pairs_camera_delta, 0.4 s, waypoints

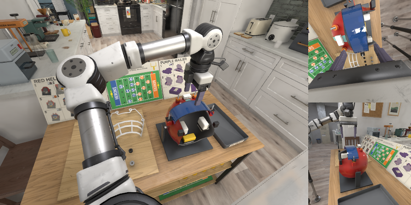R 156 -30 536, 0 73 68, 27 66 -70, 80. Base. Head -25 43. Camera 702, 0 -73 -68

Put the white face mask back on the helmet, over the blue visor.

position x=-107 y=+31 z=-29 rotation rx=-0.1 ry=-0.1 rz=+0.0 | base forward=+0 left=+0 turn_left=+0.0 | head pan=-0.2 tilt=+0.0
